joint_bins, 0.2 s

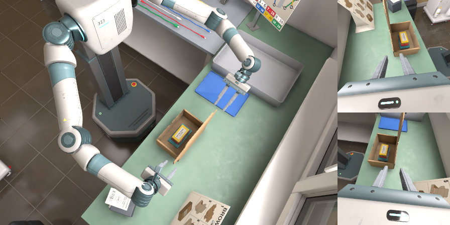R joints 71 37 -67 52 114 -84 -85, 741 -261 1024, -5 68 -73, 100 7 -1, 45. L joints 62 35 -57 71 101 -76 -63, 722 159 1023, 1 -68 -73, -100 -3 1, 44. Torso joints 827. Base. Camera 851 -450 2123, -25 32 -91, 74 67 4

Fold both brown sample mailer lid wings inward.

120 124 128 135 124 141 135 89 123 120 125 124 123 136 127 87 128 128 128 128
